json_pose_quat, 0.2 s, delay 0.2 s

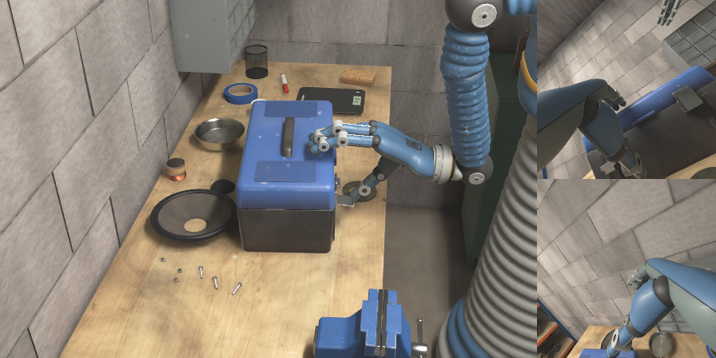R 784 -273 561, 28 83 -48, 96 -23 17, 154, tips 26 -17 196, 37 167 199, 7 168 200, -22 168 194. L 701 165 143, 84 -11 -52, -52 7 -85, 154, tips 27 18 196, 37 -167 198, 7 -168 200, -22 -169 194. Camera 913 1467 994, -3 -83 -56, -100 6 -3
{"right": {"position": [0.784, -0.273, 0.561], "rotation": [0.255, -0.649, -0.565, -0.441], "gripper": 0.154, "thumb": [0.026, -0.017, 0.196], "index": [0.037, 0.167, 0.199], "middle": [0.007, 0.168, 0.200], "ring": [-0.022, 0.168, 0.194]}, "left": {"position": [0.701, 0.165, 0.143], "rotation": [0.322, -0.573, 0.658, -0.367], "gripper": 0.154, "thumb": [0.027, 0.018, 0.196], "index": [0.037, -0.167, 0.198], "middle": [0.007, -0.168, 0.200], "ring": [-0.022, -0.169, 0.194]}}

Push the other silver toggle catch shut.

{"right": {"position": [0.784, -0.272, 0.561], "rotation": [0.254, -0.648, -0.566, -0.441]}, "left": {"position": [0.708, 0.223, 0.143], "rotation": [0.321, -0.578, 0.655, -0.365], "middle": [0.007, -0.169, 0.199], "ring": [-0.022, -0.168, 0.193]}}
